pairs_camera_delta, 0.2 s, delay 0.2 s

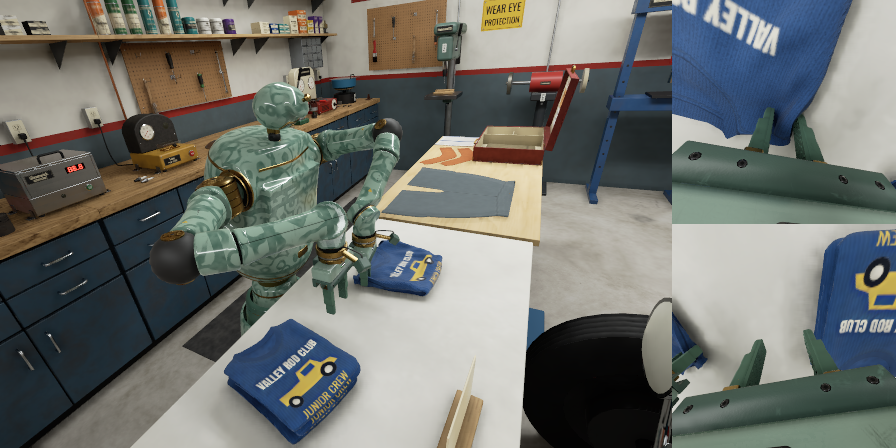R 3 180 795, 8 89 45, -48 43 -77, 50. L 89 163 1016, 7 91 41, -32 41 -85, 26. Base. Camera 631, -8 -89 -45

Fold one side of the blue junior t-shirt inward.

R: position x=+0 y=+0 z=+0 | L: position x=+2 y=-2 z=+4 rotation rx=-0.1 ry=+0.0 rz=+0.1 grip=-6 | base forward=+0 left=+0 turn_left=+0.0
